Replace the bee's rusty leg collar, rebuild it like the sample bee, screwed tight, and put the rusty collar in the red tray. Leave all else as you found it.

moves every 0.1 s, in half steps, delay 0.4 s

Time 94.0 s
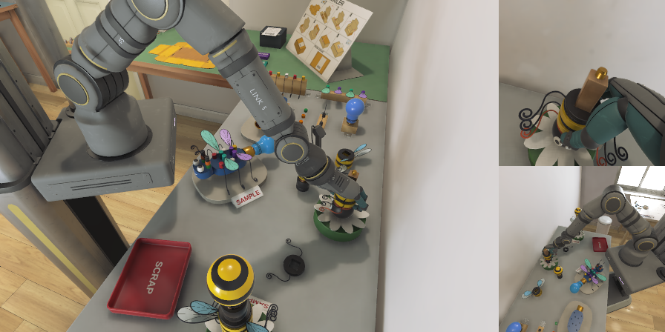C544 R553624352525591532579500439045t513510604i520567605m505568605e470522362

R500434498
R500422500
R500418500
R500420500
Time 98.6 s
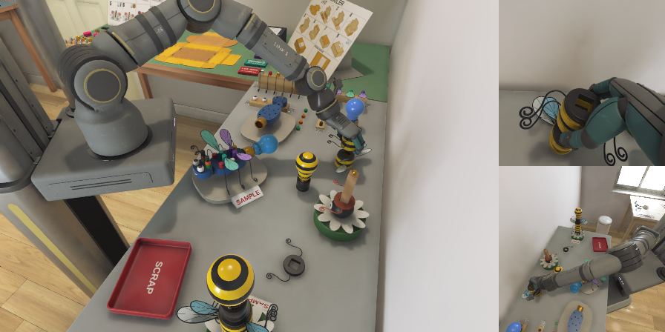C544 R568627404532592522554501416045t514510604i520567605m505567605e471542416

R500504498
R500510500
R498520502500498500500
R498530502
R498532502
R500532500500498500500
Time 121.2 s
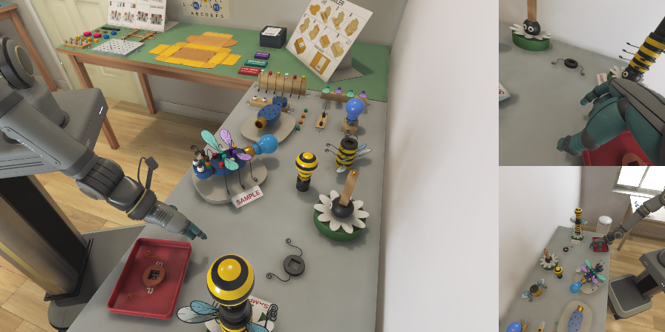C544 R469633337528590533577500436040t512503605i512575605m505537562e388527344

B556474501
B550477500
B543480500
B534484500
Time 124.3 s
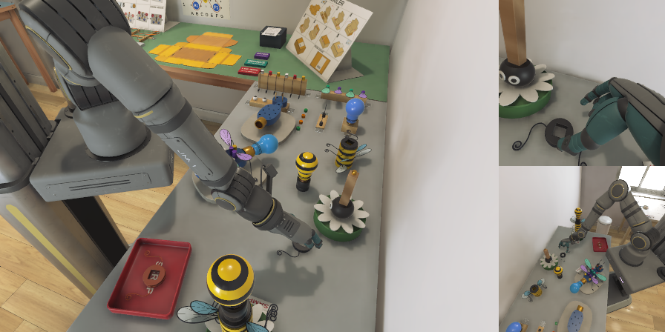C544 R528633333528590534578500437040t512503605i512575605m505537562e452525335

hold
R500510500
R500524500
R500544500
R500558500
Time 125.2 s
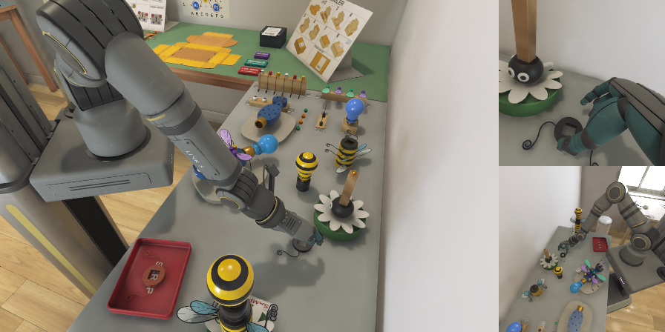C544 R529637336528590534578500438040t512503605i512575605m505537562e455528335

hold
hold
hold
hold
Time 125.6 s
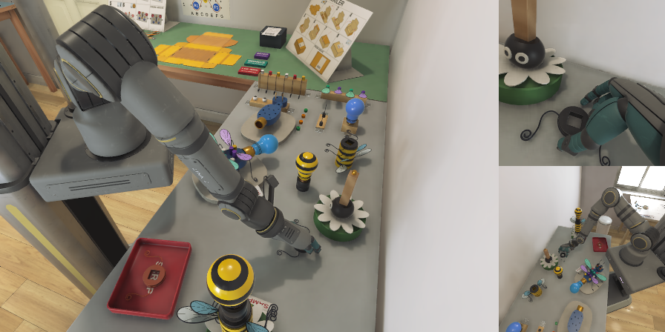C544 R529644336528590534578500438040t512503605i512575605m505537562e458534333

Rt500505500i500495500
R498500500t500510500i500490500
Rt500511500i500489500
Rt499510500i500496500
Rt499498500
Rt500501500i501494500
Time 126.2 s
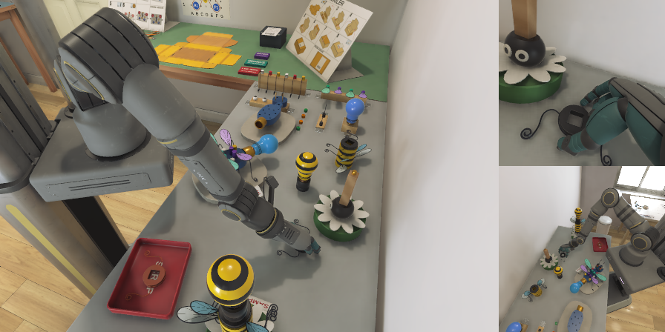C544 R529645336528590534578500438038t513504605i512572605m505537562e458534333

Rt500506499i501489498m500500498
Rt500511499i501487498m500500497
Ri501489498
Rt500514498i501488498m500500497
hold
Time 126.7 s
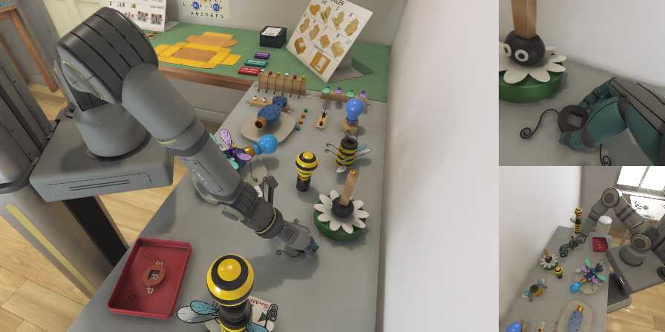C544 R529645336528590534578500437029t513510605i513565606m505537562e458534333

Rm500500497
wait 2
R502498500m500500498
R502492500
R500480500
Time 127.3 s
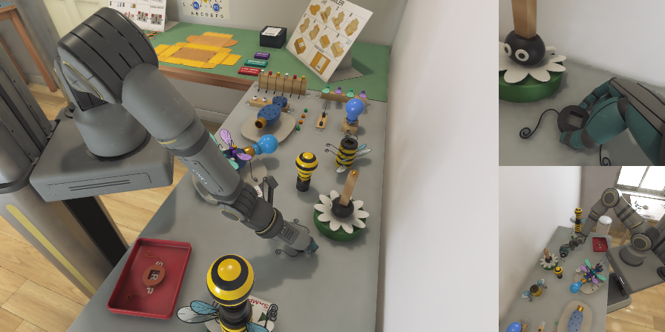C544 R528645336528590534578500438028t513510604i512564605m505537557e458534333

R500466500m500501498
R500460500
R500464500
R500474502
hold
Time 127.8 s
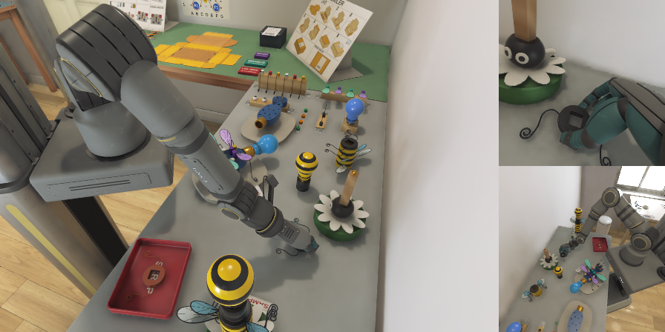C544 R529643336528590534578500437027t513510604i512564605m505537554e458533333

hold
hold
hold
hold
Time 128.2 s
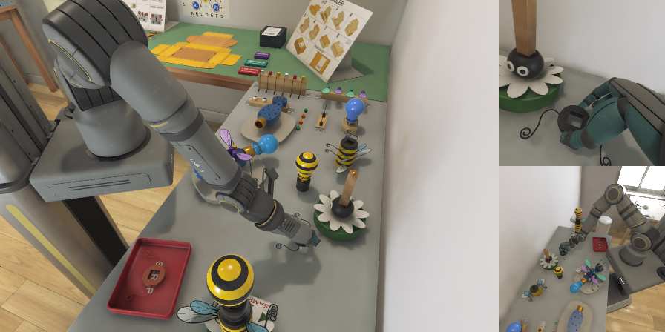C544 R528638336528590534578499437028t513510604i512564605m505538553e456529335

hold
hold
R500500500
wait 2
R500488500
R500474500
R500444500
R502418500
R508392504
R517376511
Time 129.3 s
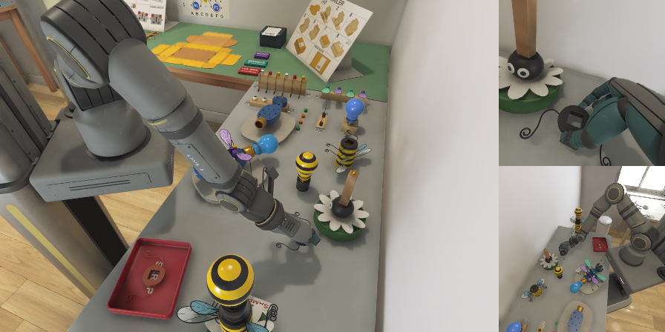C544 R528637336528590534578500437028t513510604i512564605m505538553e455528335

R529372519
R542374530
R558384539
R573394548
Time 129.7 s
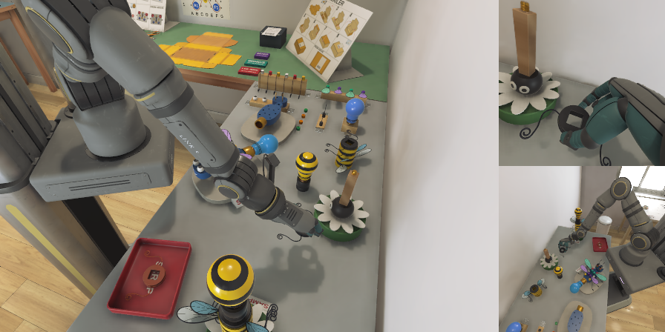C544 R529626336528590534578500437028t513510604i512564605m505538553e450520338

R583412556
R589430560
R581462556500498500500
R566492547
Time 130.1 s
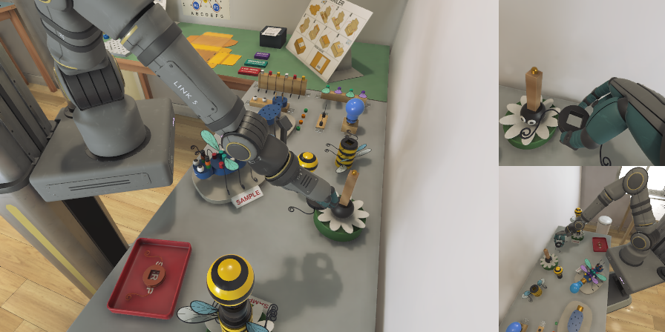C544 R534606339528590534578499437028t513510604i512564605m505538553e445510348

R544518530
R525528515
R510524505
hold
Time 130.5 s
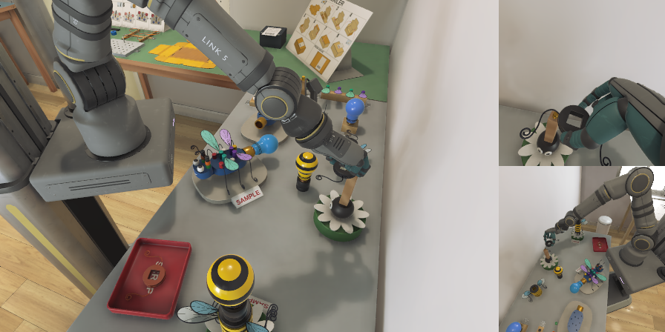C544 R547594348527590534578500438028t513510604i512564605m505538553e450508358

hold
hold
hold
R500506500
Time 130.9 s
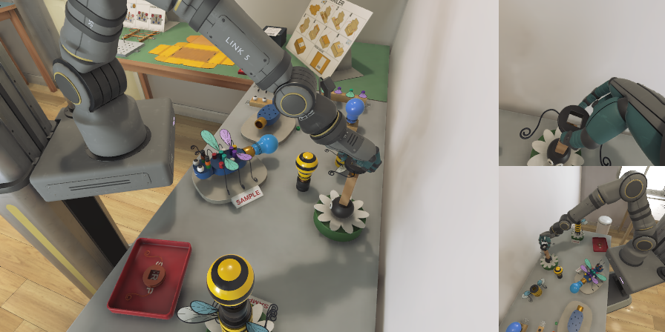C544 R553597352527590534579500438028t513510604i512564605m505538553e456510361

R500514498
R500524498
R500530498
R500534500
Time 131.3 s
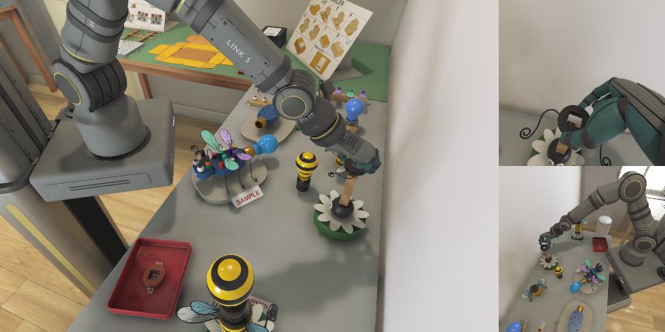C544 R553598352527590534578500438028t513510604i512564605m505538553e456511361

R500540500
R500552500
R500564500
R500576500
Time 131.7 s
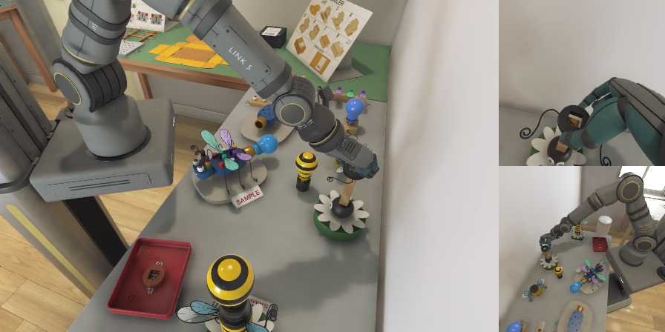C544 R553602352527590534579500438028t513510604i512564605m505538553e457512360

R500580500
R500578500
R500570500
R500554500
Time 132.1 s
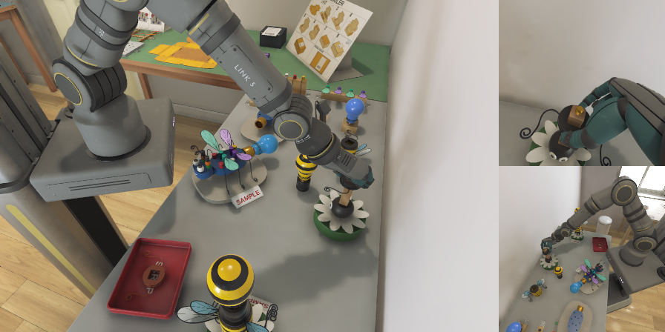C544 R553609352527590534579500438028t513510604i512564605m505538553e461515359

R500538500
R500522500
hold
hold
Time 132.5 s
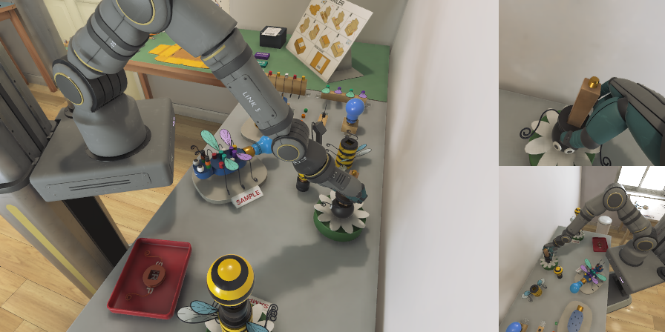C544 R553622352527590534579500438028t513510604i512564605m505538553e467521358

hold
Rt500510499i501490499
Rt500503500i500497500
Rt500499500i500501500
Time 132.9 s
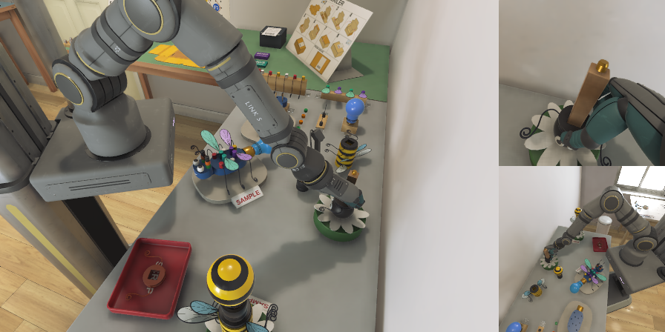C544 R553626352527590534579500438028t513511604i512564605m505538553e469524357

Rt500499500i500501500
Rt500498500i500502500
Rt500498500i500502500
Rt500495500i500507500m500500501
Rt499491500i500511500m500499505
Rt499494500m500498506
Rm500499506
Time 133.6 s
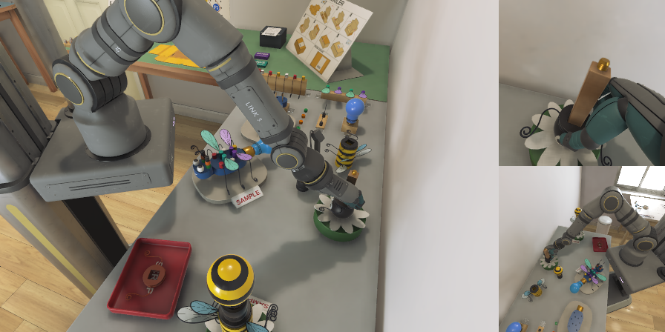C544 R553626352527590534579500438031t513508604i512567605m505538553e469525357

Rt500499500m500500505
hold
R500496498
R500486498
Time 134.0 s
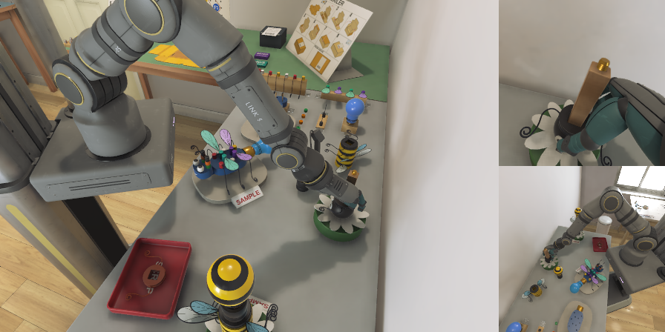C544 R553626352527590534579500438043t513501604i512577605m505536557e469525357

R500468500
R500442500
R500418500
R500402500
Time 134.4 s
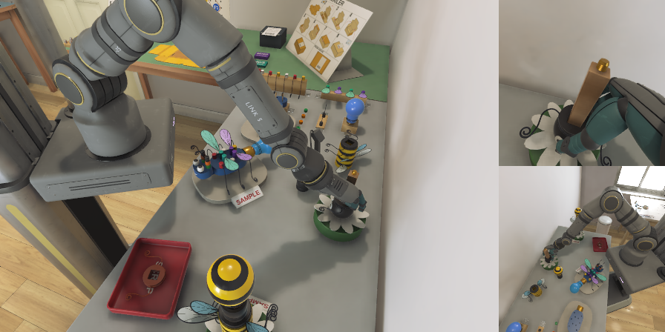C544 R553626352527590534579500438044t513500604i512578605m505536562e469525357

R500396502
R502404504500502500500
R503422512500506500500
R512462541500510502500
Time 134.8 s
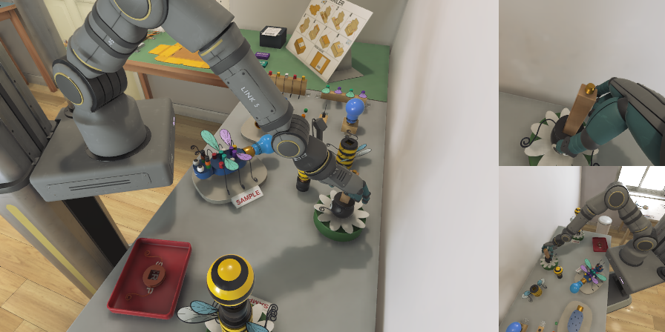C544 R553617352527590534578499438044t513500604i512578605m505536562e466520358

R520498571500514502500
R529528603500518502500
R534542618498520502500
R536548626496520502500
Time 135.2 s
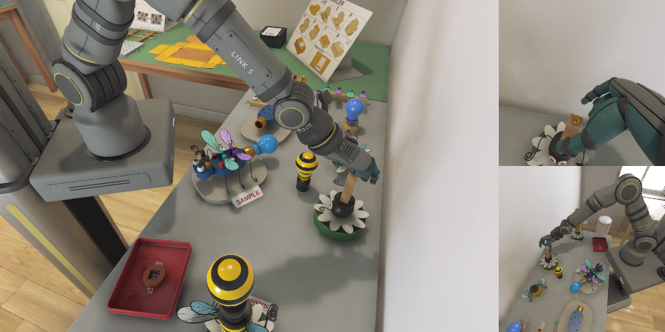C544 R553602353528590534577499437044t513500604i512578605m505536562e459513361

R537548630496520500500
R537548632496520500500
R537548634496520500500
R535546630496520500500e493608635
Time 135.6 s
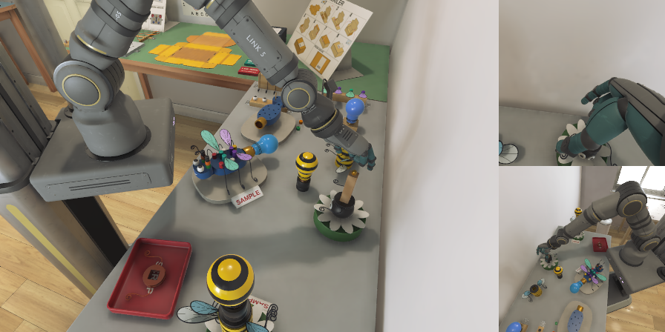C544 R557606365529590532572501430044t513500604i512578605m505536562e464514379

R532542621498518500500
R525534595498516500500
R517526567
R510516538500506500500
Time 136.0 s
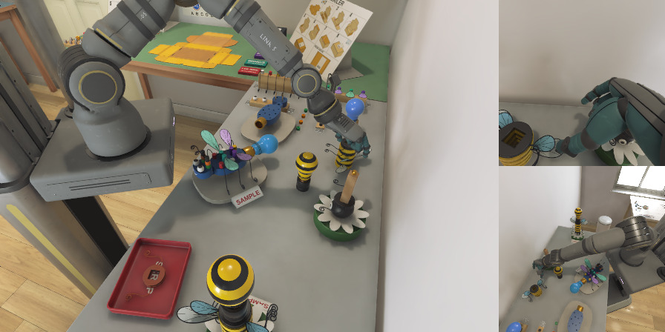C544 R563615388532591526562501422044t513500604i512578605m505536562e467526406

R505508518
hold
hold
hold
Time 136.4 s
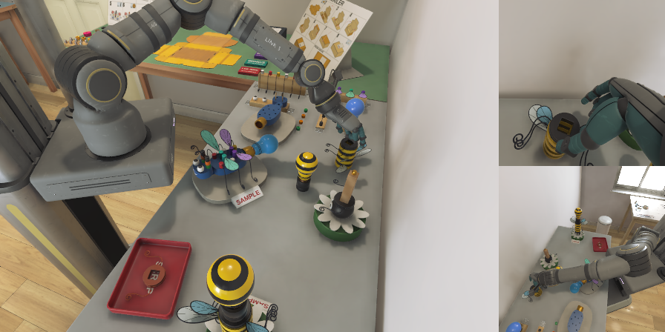C544 R567620402533591523556500417044t513500604i512578605m505536562e466541420

hold
hold
R500498496
hold
hold
R500500496
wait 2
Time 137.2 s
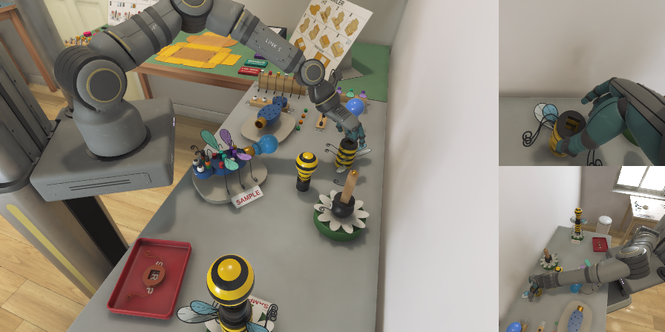C544 R568621405534591523555500417044t513500604i512578605m505536562e466543421

hold
Ri501500500
Rt500499500i501502500m500500504
Rt500496500i503506500m499504519
Rt500492499i505509499m499524537
Rt500491499i506508499m500544536
Ri505505499m501547522
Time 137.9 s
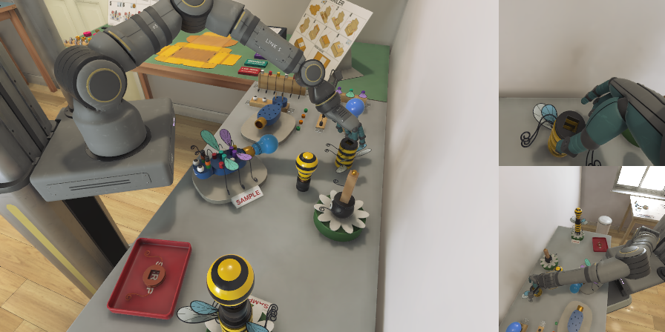C544 R568621404534591523555500417044t513500604i513578605m505536562e466543421

Rm501530505
Rm501515500
hold
hold
